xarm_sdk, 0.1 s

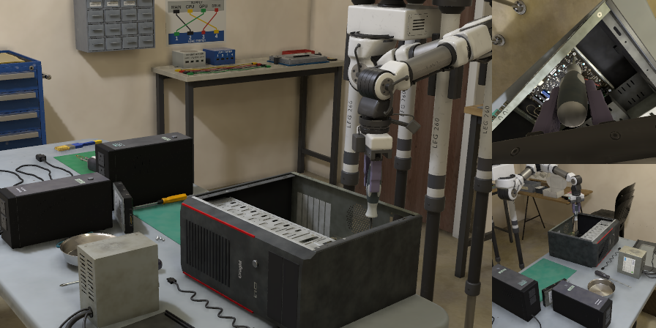R 601 303 241, -2 1 -100, 56 83 0, 31. Base. Camera 1837 1256 731, -64 -71 -28, -75 67 1
arm.set_servo_cartesian([600.6, 302.6, 240.7, -179.7, -1.0, 146.2])
arm.set_gripper_position(239)
base.move(0.0, 0.0, 0.0)

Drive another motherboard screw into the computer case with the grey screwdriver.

arm.set_servo_cartesian([600.0, 302.2, 240.2, -179.6, -0.8, 147.7])
arm.set_gripper_position(167)
base.move(0.0, -0.1, 0.0)
